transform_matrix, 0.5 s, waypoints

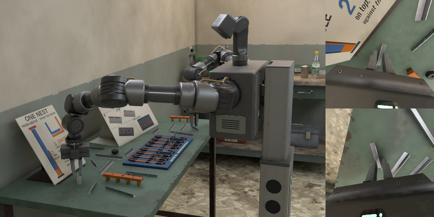R 385 -388 27, 0 0 -100, 70 72 0, 16. L 619 404 27, 0 0 -100, -84 -54 0, 16. Base. Camera -287 1607 655, 38 -89 -24, -92 -39 -3
right matrix: -0.715 0.699 0.002 0.385 0.699 0.715 0.001 -0.388 -0.001 0.002 -1.000 0.027; gripper: 0.016
left matrix: 0.537 -0.844 0.000 0.619 -0.844 -0.537 -0.003 0.404 0.003 0.001 -1.000 0.027; gripper: 0.016
base: 0.000 0.000 0.000

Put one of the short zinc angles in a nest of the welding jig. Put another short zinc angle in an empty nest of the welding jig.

right matrix: -0.715 0.699 0.003 0.386 0.699 0.715 0.000 -0.388 -0.002 0.003 -1.000 0.019
left matrix: 0.536 -0.844 0.001 0.620 -0.844 -0.536 -0.004 0.403 0.003 0.001 -1.000 0.018
